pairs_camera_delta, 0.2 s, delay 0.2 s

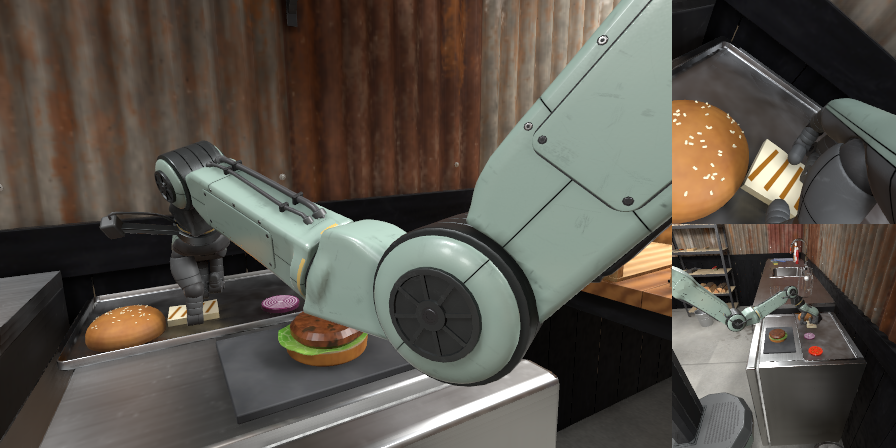R -227 147 603, 3 98 19, -34 -17 92, 26, tips 22 25 129, 22 88 129, 8 52 90, -13 48 80. Camera 240, -4 -99 -16

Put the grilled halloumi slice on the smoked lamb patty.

position x=+2 y=+6 z=-2 rotation rx=-5.7 ry=+0.7 rz=-2.6 grip=-3 thumb thumb_x=+1 thumb_y=+3 thumb_z=+0 index index_x=+0 index_y=+1 index_z=+2 middle middle_x=+0 middle_y=+0 middle_z=+0 ring ring_x=+0 ring_y=+0 ring_z=+0
